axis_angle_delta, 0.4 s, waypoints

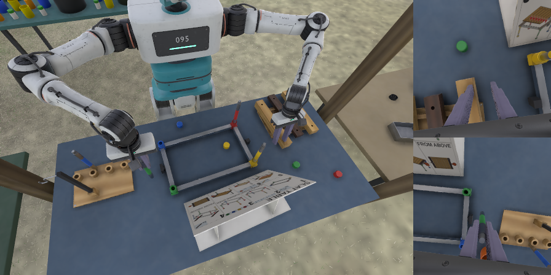R 501 -223 205, -1 0 -100, 4 -100 0, 15. L 462 373 71, 20 2 -98, 8 -100 0, 40. Base. Camera 806 -91 854, -48 15 -86, 25 97 3

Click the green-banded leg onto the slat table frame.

right position: 5.4 6.3 0.1; rotation: 0.30 -0.95 0.11 0.5; gripper: 0.0
left position: 0.0 0.0 0.0; rotation: -0.91 -0.24 -0.33 0.1
base: 0.0 0.0 0.0
